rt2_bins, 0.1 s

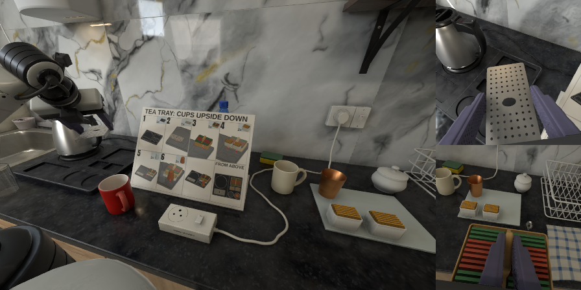R 462 -214 254, 67 38 -64, 49 -87 0, 12. L 204 698 225, 29 66 -69, 93 -38 3, 72. Base. Head 45 26. Camera 135 65 404, 63 64 -43, 71 -70 0

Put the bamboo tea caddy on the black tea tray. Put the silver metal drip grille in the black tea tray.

0 128 128 128 128 128 128 255 123 137 122 124 131 142 132 128 128 128 128 128
